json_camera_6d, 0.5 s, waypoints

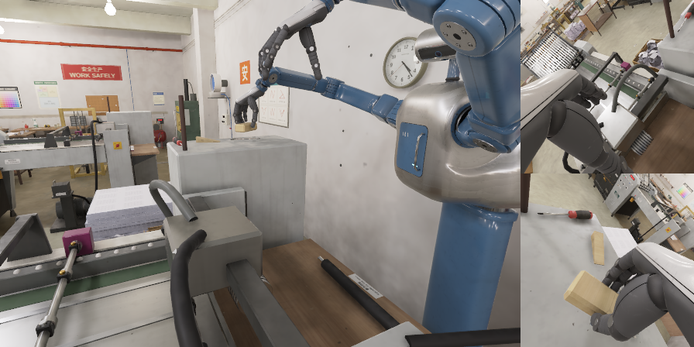R -74 -262 1484, 1 96 27, -90 -11 43, 54, tips 22 29 176, 29 105 178, 6 104 178, -18 104 173, -39 102 155. L 95 -301 852, 1 96 26, 100 -2 4, 136, tips 21 16 175, 30 -148 177, 6 -149 178, -18 -150 173, -40 -147 146. Camera 1725, -1 -96 -27
{"right": {"position": [-0.074, -0.262, 1.484], "rotation": [-0.442, 0.242, -0.863, -0.897, -0.110, 0.429], "gripper": 0.054, "thumb": [0.022, 0.029, 0.176], "index": [0.029, 0.105, 0.178], "middle": [0.006, 0.104, 0.178], "ring": [-0.018, 0.104, 0.173], "little": [-0.039, 0.102, 0.155]}, "left": {"position": [0.095, -0.301, 0.852], "rotation": [-0.043, -0.264, 0.963, 0.999, -0.019, 0.040], "gripper": 0.136, "thumb": [0.021, 0.016, 0.175], "index": [0.030, -0.148, 0.177], "middle": [0.006, -0.149, 0.178], "ring": [-0.018, -0.150, 0.173], "little": [-0.040, -0.147, 0.146]}}

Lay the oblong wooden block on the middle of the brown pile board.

{"right": {"position": [0.002, -0.225, 1.325], "rotation": [-0.179, 0.264, -0.948, -0.984, -0.039, 0.175], "gripper": 0.040, "thumb": [0.021, 0.051, 0.172], "index": [0.029, 0.093, 0.176], "middle": [0.006, 0.098, 0.176], "ring": [-0.017, 0.101, 0.173], "little": [-0.039, 0.102, 0.155]}, "left": {"position": [0.094, -0.301, 0.852], "rotation": [-0.044, -0.265, 0.963, 0.999, -0.018, 0.040], "gripper": 0.136, "thumb": [0.021, 0.016, 0.175], "index": [0.030, -0.148, 0.177], "middle": [0.006, -0.149, 0.178], "ring": [-0.018, -0.150, 0.173], "little": [-0.040, -0.147, 0.146]}}
